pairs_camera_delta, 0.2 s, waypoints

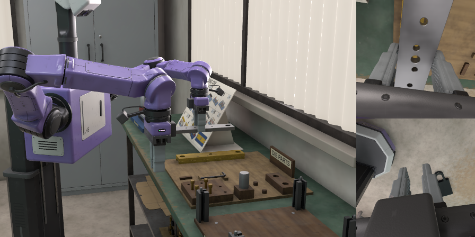R -53 122 1199, 0 97 25, 28 24 -93, 22. L 82 33 1775, 1 97 25, 21 24 -95, 50. Base. Camera 1404, 0 -97 -25

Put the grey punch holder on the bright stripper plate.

R: position x=-1 y=+0 z=-1 rotation rx=+0.0 ry=+0.0 rz=-0.1 | L: position x=-30 y=-72 z=+39 rotation rx=+0.0 ry=-10.2 rz=-2.6 grip=-10 | base forward=+0 left=+0 turn_left=+0.0
